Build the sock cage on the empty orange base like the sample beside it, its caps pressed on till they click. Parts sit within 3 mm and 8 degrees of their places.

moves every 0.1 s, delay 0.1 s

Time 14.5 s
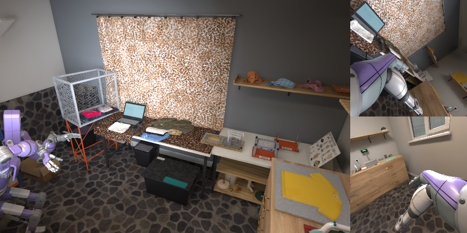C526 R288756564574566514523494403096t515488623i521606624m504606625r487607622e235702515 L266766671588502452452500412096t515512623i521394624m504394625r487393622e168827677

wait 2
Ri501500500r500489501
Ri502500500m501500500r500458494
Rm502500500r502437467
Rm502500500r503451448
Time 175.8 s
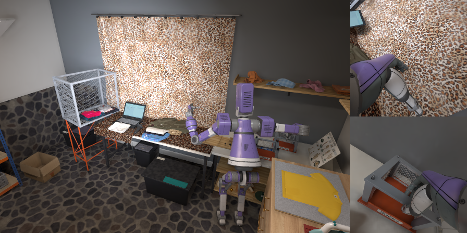C526 R810803739501600505546495589027t515526624i523568626m506568626r490538558e784725649 L563733798577502564564500423096t515512623i521394624m504394625r487393622e560782694

Rt500498500i500502499r500501505
Rr500501504
Rr500501504
Ri501500500r500501503
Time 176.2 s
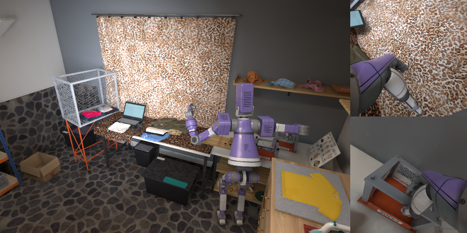C526 R810803739501600505546495589032t515523624i523571625m506571626r490539563e784725649 L563733798577502564564500423096t515512623i521394624m504394625r487393622e560782694

Rr500501502
hold
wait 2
R500498500
R500490500
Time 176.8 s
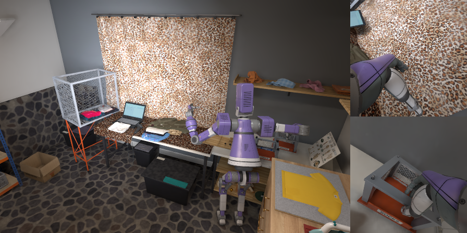C526 R810803739501600505546495589032t515523624i524571625m506571626r490540566e784725648 L563733798577502564564500423096t515512623i521394624m504394625r487393622e560782694

R498480500500502500500
R488471500500509500500e496500488
R475467500499517500500e496503488
R458471500499525501500e499504497
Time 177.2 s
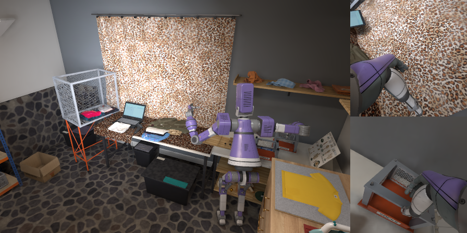C526 R807793739501600505554495584032t515523624i524571625m506571626r490540566e783725644 L563733798577502564564500423096t515512623i521394624m504394625r487393622e560782694

R445480500499532501500e505503513
R441488501499537500500e511505537
R441495501498539500500e514507558 L500501501
R441499500498541501500
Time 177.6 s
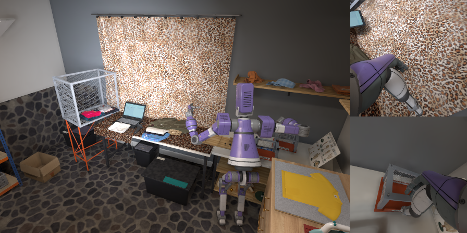C526 R784785739502600503588497548032t515523624i524571625m506571626r490540566e787728658 L563733798577502564564500423096t515512623i521394624m504394625r487393622e560782694

R447500500499539501500
R456502500499532501500
R467503500498522501500e494498552
R475503499498518501500e493486542
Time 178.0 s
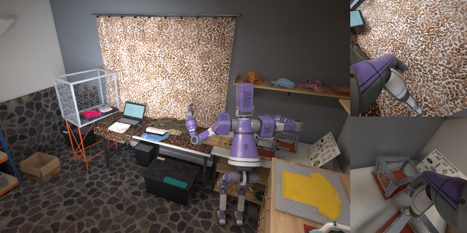C526 R763785739502600502600498499032t515523624i524571625m506571626r490540566e786729685 L563733798577502564564500423096t515512623i521394624m504394625r487393622e560782694

R477501500499518500500e491480539
R473501500499521500500e487483541
R459502500499530501500e478481553 Le499499500
R447504500499538502500e468477560 Le498500500
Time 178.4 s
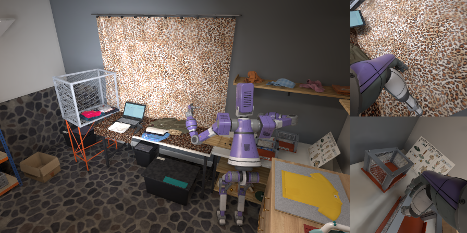C526 R751786738502600501595498468032t515523624i524571625m506571626r490540566e780721705 L563732798577502564564500423096t515512623i521394624m504394625r487393622e560782694

R441505500500540501500e464483555
R438507499500539501500e466495546
R439511499500536502500e468504538
R438515500500531502500e468509534
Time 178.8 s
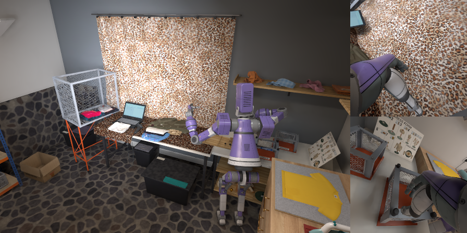C526 R726789738502600500562499421032t515523624i524571625m506571626r490540566e764717726 L563733798577502564564500423096t515512623i521394624m504394625r487393622e559782694

R439518500500522502500e465511532
R440524500500514502500e462518531
R445532500500506502500e463527527
R452539499
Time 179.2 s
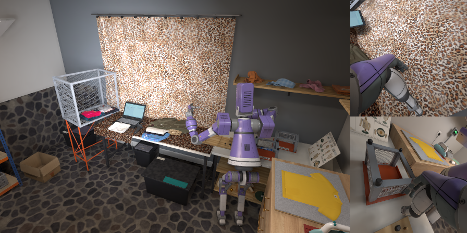C526 R700798737502600500536499407032t515523624i524571625m506571626r490540566e748725739 L563733798577502564564500423096t515512623i521394624m504394625r487393622e559782694

R462545500
R475544500501500502500
R486537500
R495524500
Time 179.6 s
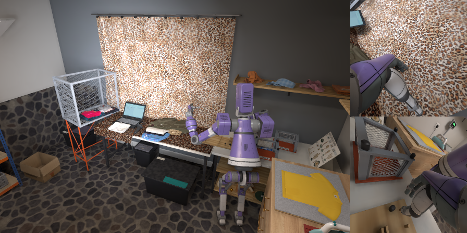C526 R686816737501600500536499407032t515523624i524571625m506571626r490540566e735737744 L563733798577502564564500423096t515512623i521394624m504394625r487393622e559782694

R499511500
hold
hold
R507504503
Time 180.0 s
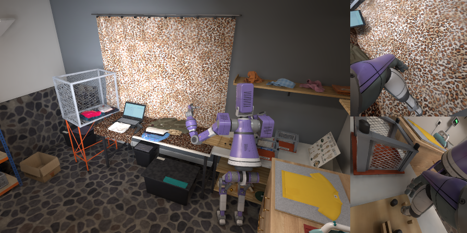C526 R685820737500600500536500407032t515523624i524571625m506571626r490540566e735739744 L563733798577502564564500423096t515512623i521394624m504394625r487393622e559782694

R513509506500501500500
R511516505
R506521502
R502522501
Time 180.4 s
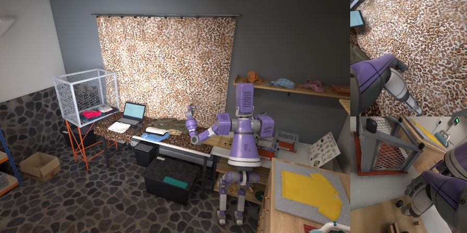C526 R689825739500600500535500406032t515523624i524571625m506571626r490540566e737742743 L563733798577502564564500423096t515512623i521394624m504394625r487393622e559782694

R501519500
R500510500
R500503500
hold
